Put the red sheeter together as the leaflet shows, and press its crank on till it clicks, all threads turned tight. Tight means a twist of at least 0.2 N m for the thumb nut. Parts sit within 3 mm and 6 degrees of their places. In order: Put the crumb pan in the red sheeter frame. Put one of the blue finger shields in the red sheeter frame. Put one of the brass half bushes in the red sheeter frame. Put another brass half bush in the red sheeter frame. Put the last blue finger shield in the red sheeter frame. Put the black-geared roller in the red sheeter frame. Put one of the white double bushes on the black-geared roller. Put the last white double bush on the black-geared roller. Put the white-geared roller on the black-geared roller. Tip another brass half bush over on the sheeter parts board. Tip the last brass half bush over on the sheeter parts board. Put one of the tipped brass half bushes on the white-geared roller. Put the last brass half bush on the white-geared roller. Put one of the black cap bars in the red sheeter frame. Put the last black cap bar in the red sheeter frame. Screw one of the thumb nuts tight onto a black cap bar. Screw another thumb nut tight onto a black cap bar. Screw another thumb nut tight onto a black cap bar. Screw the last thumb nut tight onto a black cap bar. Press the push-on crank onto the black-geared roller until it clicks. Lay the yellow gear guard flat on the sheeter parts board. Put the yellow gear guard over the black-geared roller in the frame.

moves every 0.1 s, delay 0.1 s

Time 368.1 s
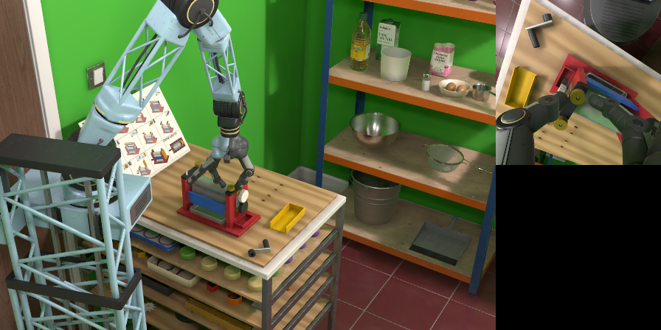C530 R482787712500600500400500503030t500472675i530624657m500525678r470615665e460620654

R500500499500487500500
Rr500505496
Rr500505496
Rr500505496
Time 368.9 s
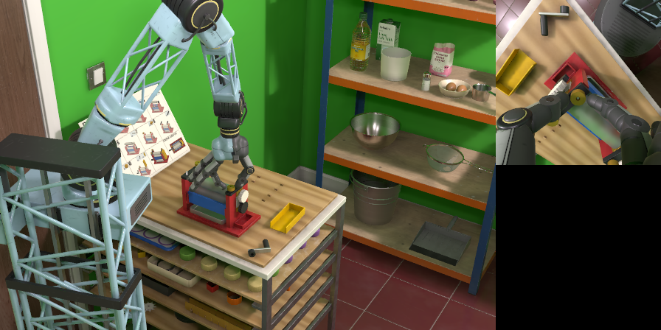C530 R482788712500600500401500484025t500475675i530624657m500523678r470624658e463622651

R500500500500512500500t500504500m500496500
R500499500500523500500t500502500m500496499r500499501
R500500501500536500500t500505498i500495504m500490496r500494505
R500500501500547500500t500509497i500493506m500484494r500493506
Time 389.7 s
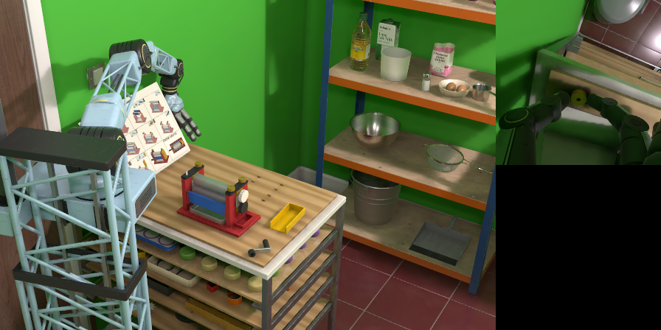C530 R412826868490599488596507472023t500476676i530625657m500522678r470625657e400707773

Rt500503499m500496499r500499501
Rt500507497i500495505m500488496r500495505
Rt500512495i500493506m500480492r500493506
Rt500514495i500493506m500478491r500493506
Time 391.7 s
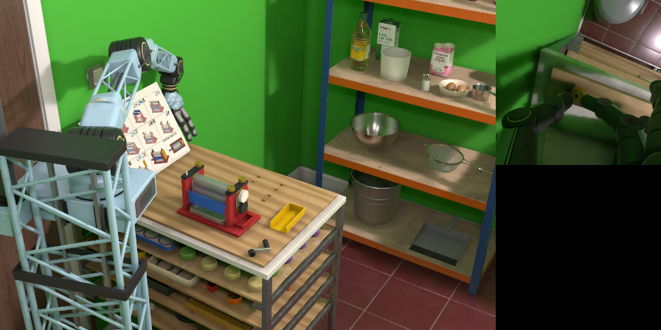C530 R412823868490599489596507472013t500479675i530611668m500515675r470611668e400705773

Rt500493501i500507494m500509502r500510492
Ri500505496m500505501r500507494
Rt500498500i500503497
Ri500505496m500502500r500502498
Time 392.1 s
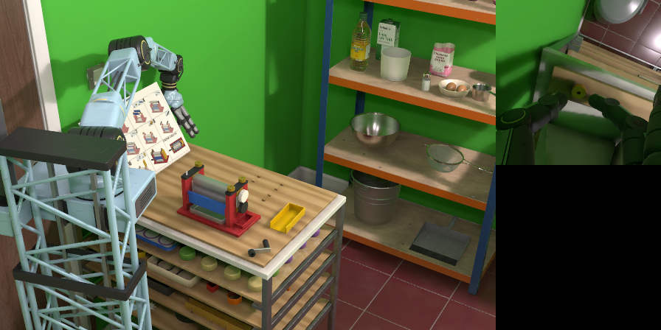C530 R412822868490599489596507472031t500471676i530618663m500526678r470623659e400704773

Ri500505496
R499504501497505496500i500505496r500501499
R499509502494509493500i500505496
R498513501495508494500
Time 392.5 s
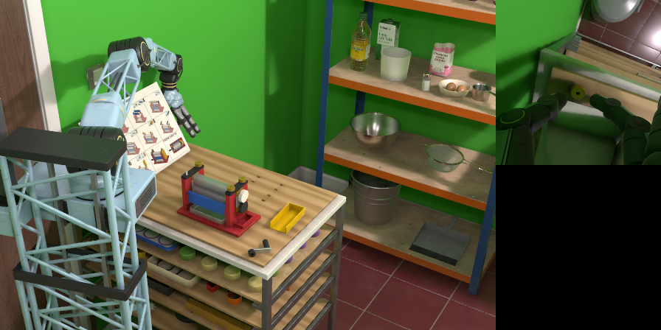C530 R412822868492599487595503468033t500471676i530622660m500527678r470624657e400705773

R499512500
Ri500502498
R500502499
hold
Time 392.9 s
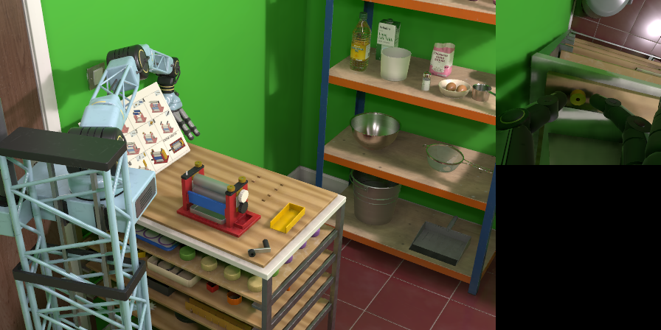C530 R412826868495599484593499463034t500471676i530623659m500527678r470624657e398713774

Ri500503497
hold
R501500500500500499500t500503500i500502498m500497500
R501500500499500498500t500506500m500494500
Rt500510500m500491500
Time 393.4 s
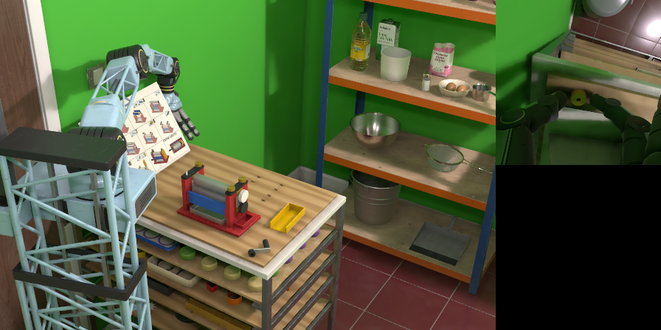C530 R412826868495599484593498464033t500471676i530622659m500527678r470624657e397712774

Rt500501500m500498500
Rt500506498i500501499m500491497r500496503
Rt500511496i500497502m500484494r500493506
Rt500514495i500494505m500479492r500492506
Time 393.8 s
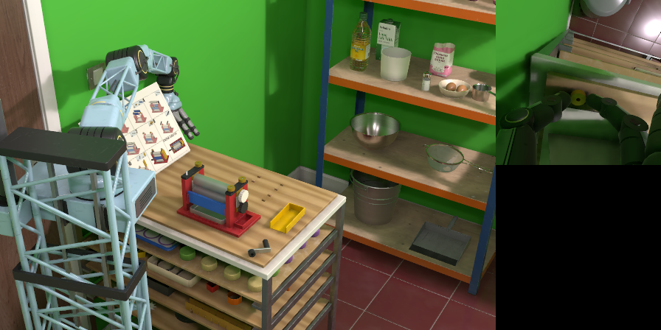C530 R412826868497599483593497464021t500476675i530621660m500521677r470623658e397713774

Ri500493506m500482493r500492506
R500500500t500513496i500495504m500481493r500492506
Rt500510497i500495504m500486495r500492505
R501496500t500505499i500495503m500493498r500492505
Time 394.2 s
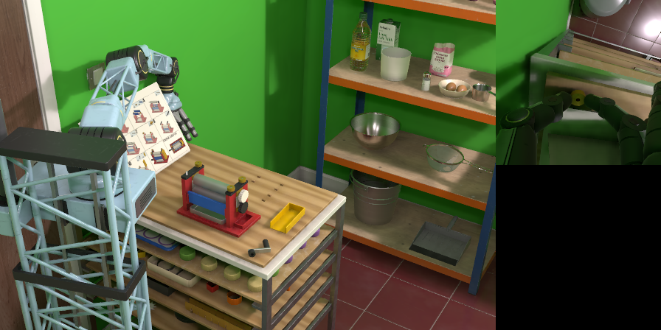C530 R412826868497599483593497464017t500478675i530613667m500519677r470614665e397713774

R503492500r500492505
R507486500501500501500i500497502r500492505
R512484499501500502500i500495503r500492505
R519484496500500503500t500506498m500492497r500491504
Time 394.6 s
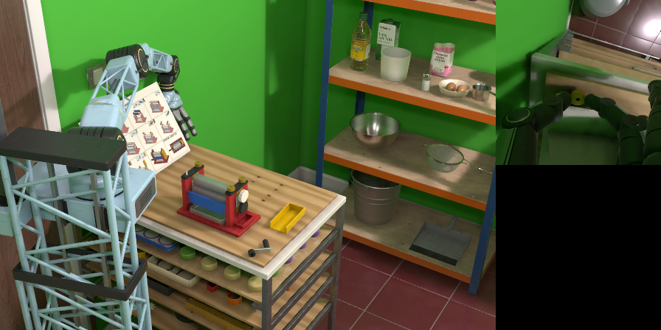C530 R413824868497599483593497464018t500478676i530607670m500519677r470604671e398711774

R525487490498500503500i500498501r500493503
R531491484497500503500i500498501
R535493480496500502500
R538495475496500502500
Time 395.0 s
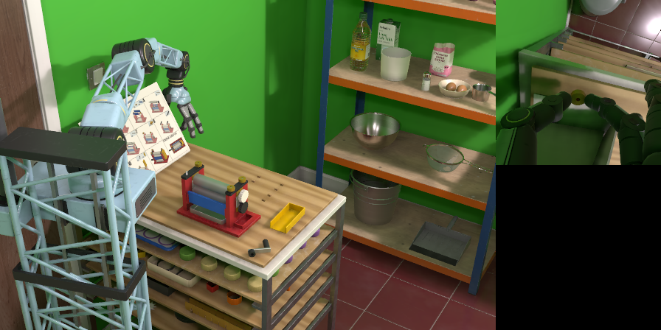C530 R422818865493598482593500464018t500478676i530603673m500519677r470595676e404706773

R540495473496500501500
R541492470i500498501
R541489468t500508497m500489496
R540484465t500509497m500488496
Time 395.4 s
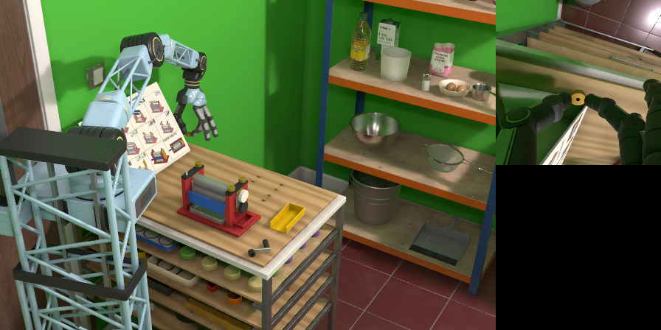C530 R438816855491597478593500464018t500478676i530602674m500519677r470595676e412699771

R536480462500499500500t500510496i500498500m500486495
R527474457501495500500t500511496m500484494
R516469453501492500500t500512496i500498501m500482493e496442478
R505465450501488500500t500513495i500496502m500480492e478442478
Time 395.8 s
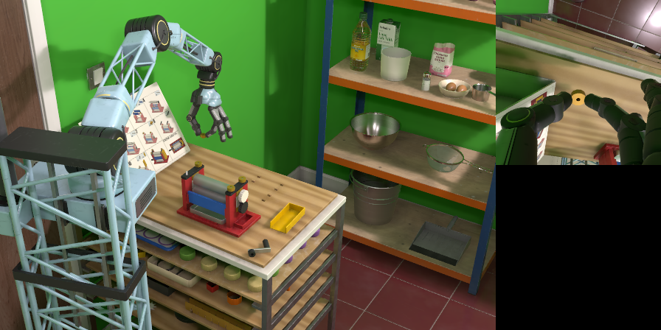C530 R453809839491597478594501466017t500479675i530599674m500519677r470595676e417681765

R497464450502486499500e470443476
R493464449502485499500t500513495e474442471
R492462448502484499500t500508498m500491497
R493464445501483499500t500494504i500529481m500511506r500530481
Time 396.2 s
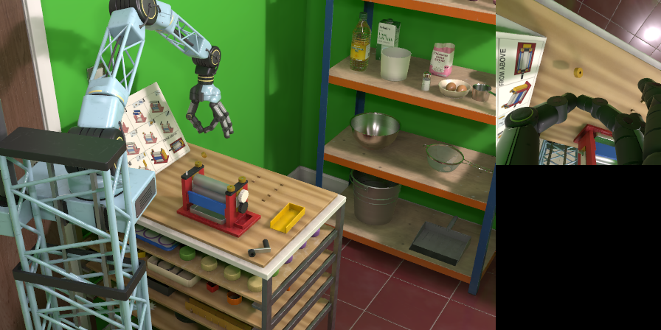C530 R453795819496598481599501483000t500487672i530595676m500506672r470595676e409657754

R493472450500485499500t500496502i500528482m500505503r500528482
R495484470499491500500t500495502i500516490m500509504r500516490
R498495490t500497501i500509493m500505502r500508493
Rt500498501
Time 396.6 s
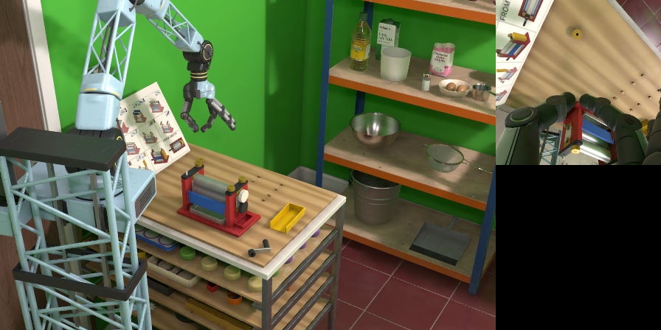C530 R452783800500599483600500502006t500483675i530620661m500512676r470620661e405638740

R499501502
hold
hold
hold
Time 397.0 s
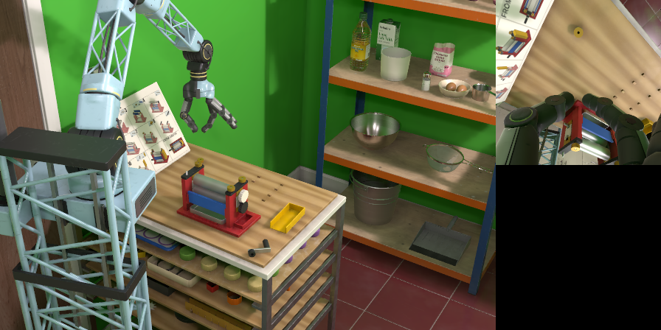C530 R451784801500598482600501503011t500482676i530624657m500516678r470624657e405639740

R500500504501492501500t500496500m500504500
R499499507503483503500t500493500m500508500
R499499512504473504500t500490500m500510500
R499500514505467505500t500490500m500510500
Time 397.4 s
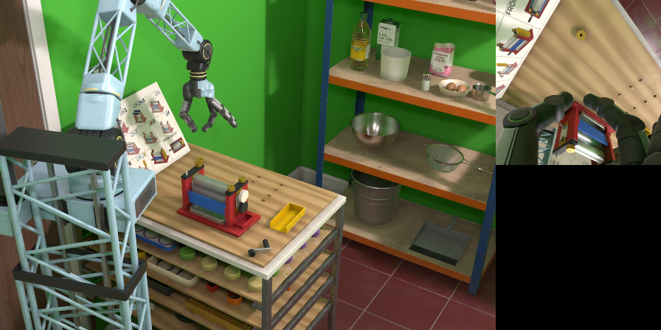C530 R451784802500599483599502514017t500479676i530625657m500519678r470624657e406638740

R498500517506463505500
R499501517506461504500
R499507518506461503500
R498517517506463503500
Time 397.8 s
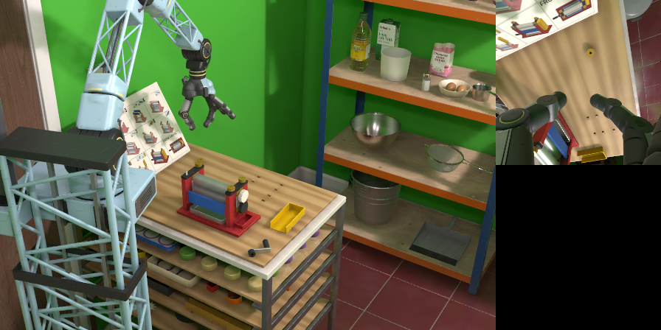C530 R450784809500600490580506560036t500470676i530625657m500529678r470624657e413637738

R498533516506466502500
R499547513505469501500
R499557512504472500500
R499559511504475500500
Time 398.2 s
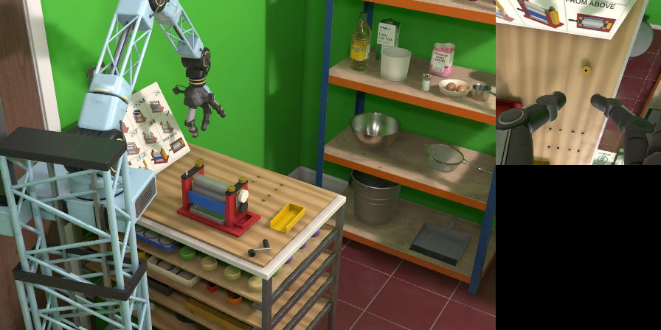C530 R450795815501600498542502591037t500469676i530625657m500529678r470624657e421643741

R499551509504479500500
R500538506504484500500
R499521504503491500500
hold
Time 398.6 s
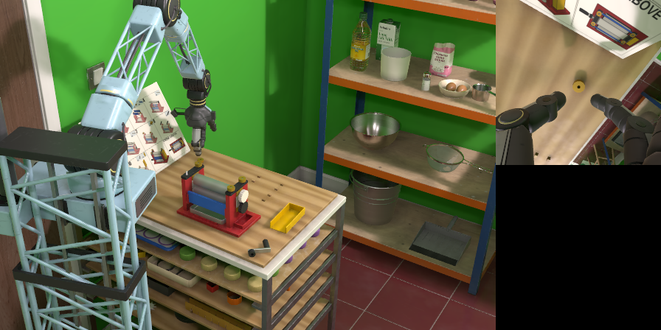C530 R449816820501600502512498599037t500469676i530625657m500529678r470624657e429656748

hold
hold
hold
R500507500
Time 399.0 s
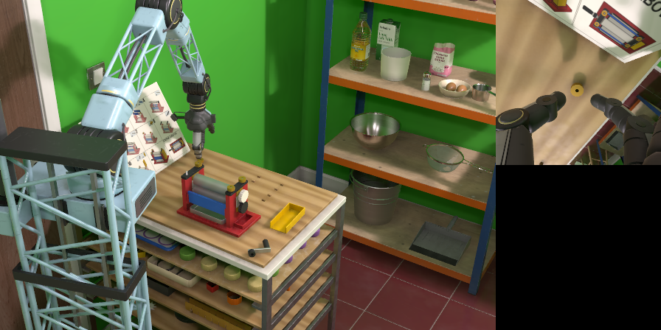C530 R449818820501600504509496599037t500469676i530625657m500529678r470624657e430657749

R500514499
R500518499499501500500
R501516500
R500513500
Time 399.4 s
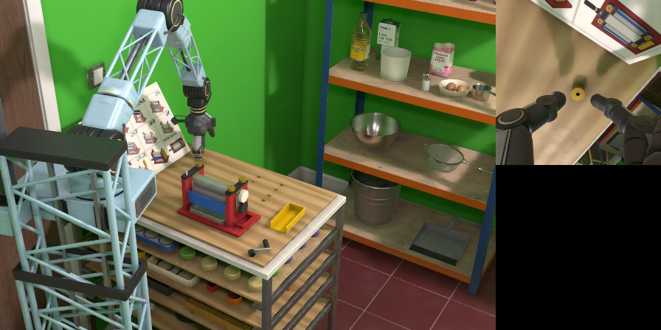C530 R449822820500600503510497599037t500469676i530625657m500529678r470624657e430660751

R500512499
hold
R500502500
hold
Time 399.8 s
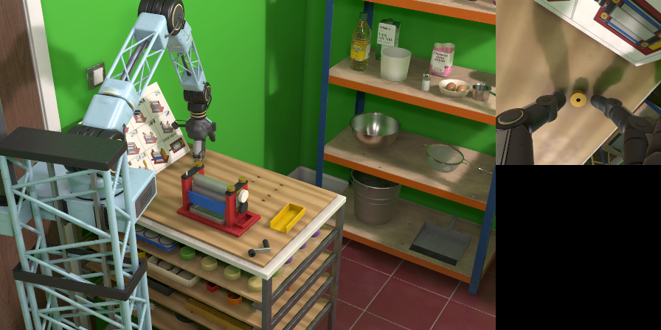C530 R449826820500600502510498599037t500469675i530625657m500529678r470624657e431663752

hold
Rt500502500m500497500
R500501500501500500500t500506500m500493500
Rt500509500m500490500
Rm500494500
Rt500503499i500498501m500494498r500499501
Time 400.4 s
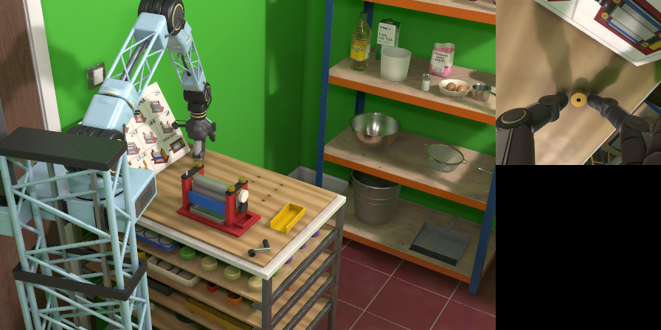C530 R449826820500600503510497599025t500474675i530625657m500522678r470624657e431663752

Rt500508497i500495504m500487495r500494505
Rt500513496i500493506m500480492r500493506
Rt500514496i500492506m500481493r500492506
Ri500492506r500492506
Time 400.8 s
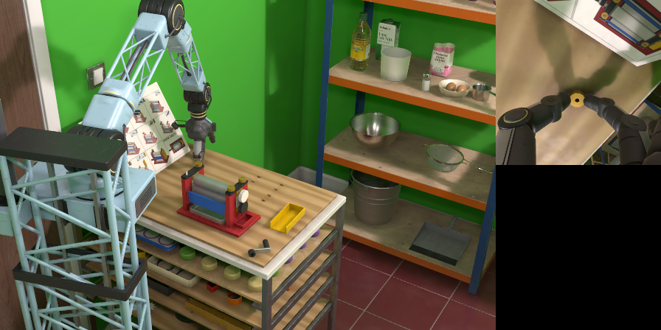C530 R449826820500600503510497599018t500476675i530619661m500518677r470619661e431663752

Ri500492506r500492506
Ri500492505r500492505
Ri500492505r500492505
Ri500492505r500492505
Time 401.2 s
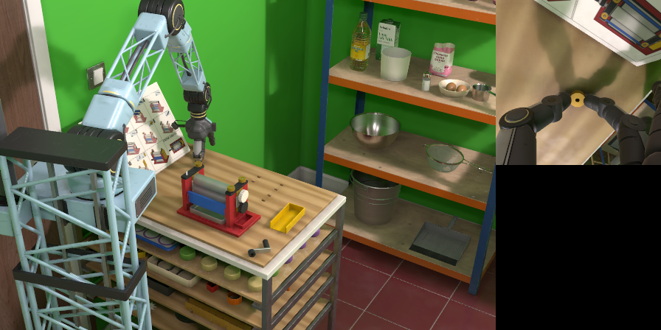C530 R449826820500600503510497599018t500477675i530609669m500518677r470609668e431663752

Ri500492505r500492505
Ri500492505r500492505
Ri500493503r500492504
hold
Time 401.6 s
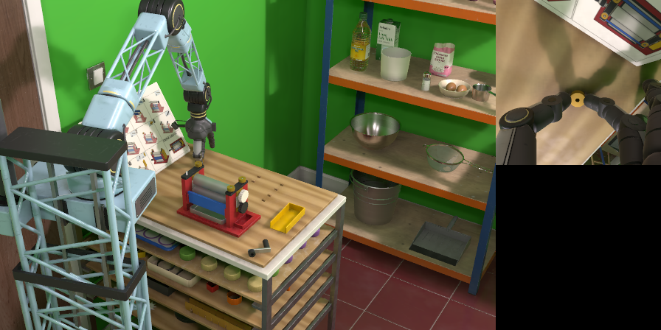C530 R449826820500600503510497599018t500477675i530600674m500518677r470600674e431663752

R500500500
R500494500i500498501r500498501
R500486499500499500500
R499475493500494500500
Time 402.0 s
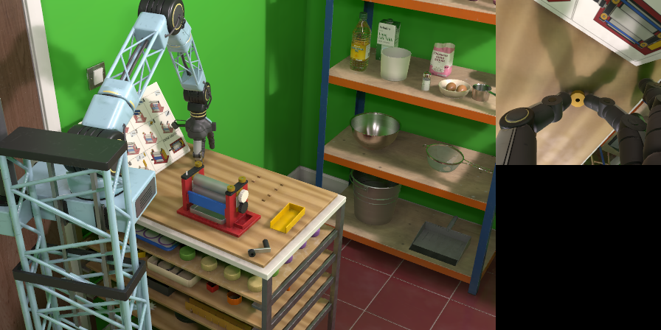C530 R449825820500600503510497599017t500477675i530596676m500518677r470596676e431663752

R499467485500489500500
R499460476500482500500
R498455468499476499500
R497452462499471499500
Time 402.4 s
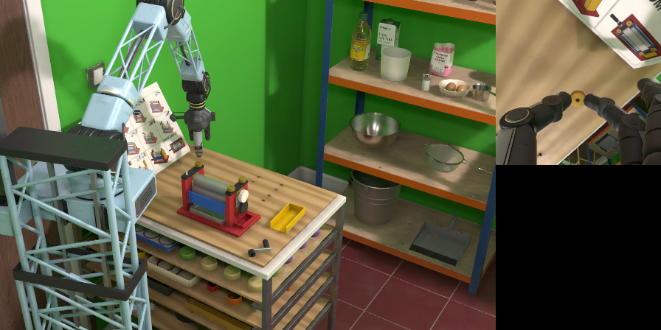C530 R449812813500600503492497600017t500477675i530595676m500518677r470595676e432652744

R497451459498468500500
R498451457498467500500
R498453457498467500500
R496461456498466500500
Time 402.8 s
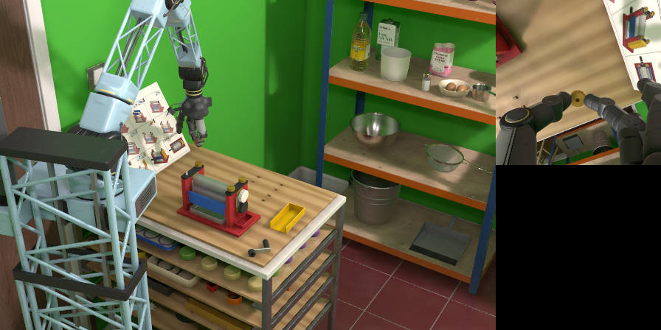C530 R448792796501600503450498586017t500477675i530595676m500518677r470595676e434634726

R496470454498465500500
R497482452498463500500
R497491451498462501500
R496498449498461501500
